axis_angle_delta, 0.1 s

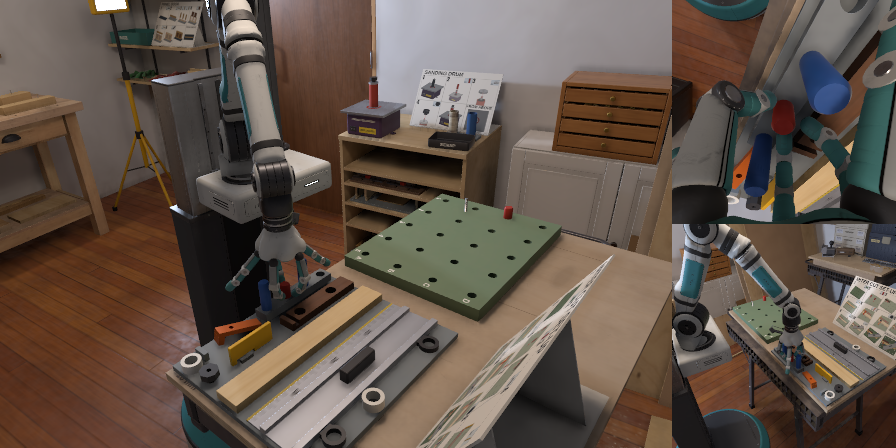R 416 -174 915, 0 0 -100, 93 -37 0, 35, tips 0 -26 146, 111 -36 131, 15 21 147, -15 21 146, -111 -36 131. Base. Camera 1155 -700 1523, -65 60 -46, 70 72 -5

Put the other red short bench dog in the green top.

position: 0.0 0.0 0.0; rotation: -0.33 -0.94 -0.07 0.1; gripper: 3.2; thumb: 0.0 0.3 0.0; index: 0.2 -0.1 -0.2; middle: -0.2 -0.3 0.0; ring: 0.1 -0.2 0.0; little: -0.2 -0.1 -0.2
